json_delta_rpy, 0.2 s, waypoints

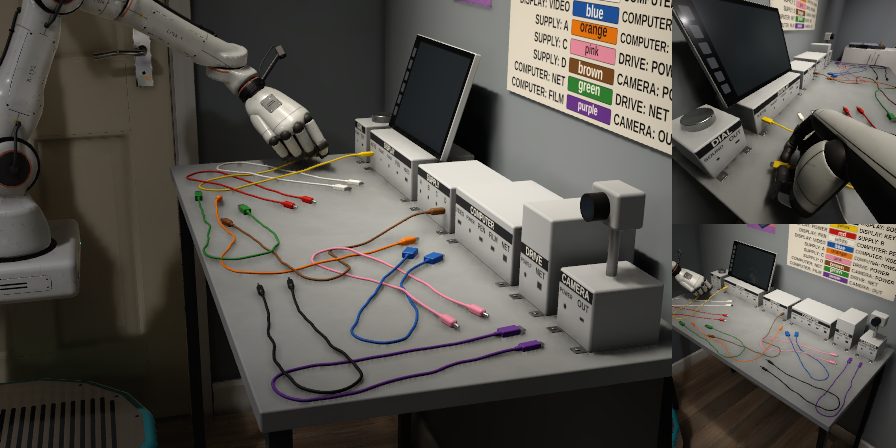R 716 96 819, 53 13 -84, 22 -98 -2, 0, tips 25 51 155, 27 79 157, 9 62 91, -14 58 82, -31 59 74. Base. Camera 262 -1905 1327, 23 92 -31, 97 -24 -1

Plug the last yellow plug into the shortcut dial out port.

{"arm": {"position": {"x": -7.3, "y": -48.3, "z": 19.1}, "rotation": {"roll": 0.1, "pitch": -0.5, "yaw": -15.9}, "thumb": {"thumb_x": 2.0, "thumb_y": 20.6, "thumb_z": -10.5}, "index": {"index_x": 2.9, "index_y": -19.5, "index_z": -11.8}, "middle": {"middle_x": 0.0, "middle_y": 2.3, "middle_z": -2.6}, "ring": {"ring_x": -0.5, "ring_y": 2.2, "ring_z": -2.2}, "little": {"little_x": 0.4, "little_y": 0.3, "little_z": -1.0}}, "base": {"forward": -0.2, "left": 0.0, "turn_left": 0.0}}
